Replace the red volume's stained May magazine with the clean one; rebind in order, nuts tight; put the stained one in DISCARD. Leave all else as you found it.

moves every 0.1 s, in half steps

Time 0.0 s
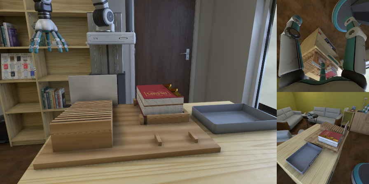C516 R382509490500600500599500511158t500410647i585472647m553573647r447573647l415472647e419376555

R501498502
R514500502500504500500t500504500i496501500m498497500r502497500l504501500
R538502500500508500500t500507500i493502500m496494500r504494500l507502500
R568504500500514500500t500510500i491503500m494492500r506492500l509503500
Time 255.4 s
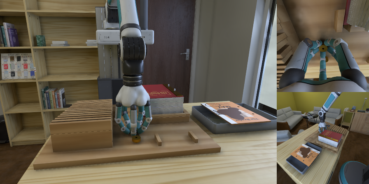C516 R495569384500600500563500423023t500483647i519494647m512517647r488517647l481494647e481432453

Rt500502499i498501499m499498499r501498499l503501499
Rt500506497i492502496m495493496r505493496l508503496
Rt500511495i485505492m491489492r508489492l514505492
Rt500513493i482505489m489486490r510486490l517506489
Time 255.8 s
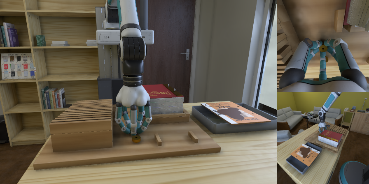C516 R495569384500600500563501423021t500483646i517495646m512515646r489515646l482494647e481432453

Ri483505490r510487491l517505490
Ri484504491
Rl515506491
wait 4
R497496499
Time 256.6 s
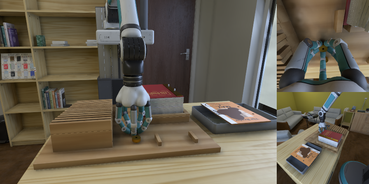C516 R495569384500600500563501423020t500484646i517495646m512515646r489515646l483494646e481432453

hold
R498498501
hold
hold
R498470501499484498500
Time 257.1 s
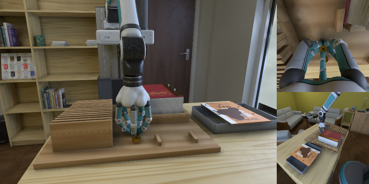C516 R495569384500600500563501423020t500484646i517495646m512515646r489515646l483494646e481432453

R498440501499468498500
R496416502500458500500
R498406505500450500500
R501400506500442500500
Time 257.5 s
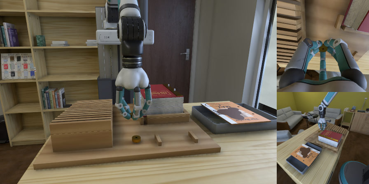C516 R495553384500600500584500445020t500484646i517495646m512515646r489515646l483494646e480420457

R507404515500434500500
R525430541500418500500i484503491m489488491l515507491
R543458570500404500500
R552482586501396502500
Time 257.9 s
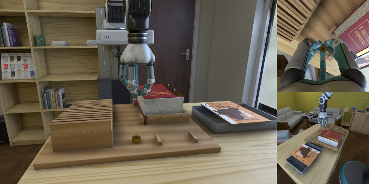C516 R499539390500600500600500494020t500484646i517495646m512515646r489516646l483494646e482406466

R556494593501394502500
R557498597502396499500
R557498595502396499500
R557498595500396500500
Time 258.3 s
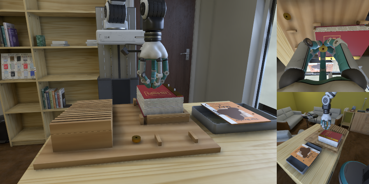C516 R513537413500600500567500574020t500484646i517495646m512515646r489516646l483495646e489397475

R557498595500396500500
R554498590502402499500
R548500581502410499500
R539504566502428499500
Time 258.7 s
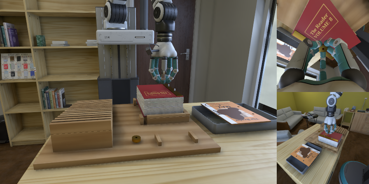C516 R524537430499600500508500600020t500484646i517495646m512515646r489516646l483495646e496392484

R530506552502444499500
R524506544501454497500
R521506537499462498500
R511502524500478500500
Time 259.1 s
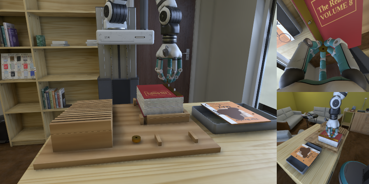C516 R532539442500600500463500593020t500484646i517495646m512515646r489516646l483495646e499391488

hold
hold
Rm488488491r509486491l515506492
hold
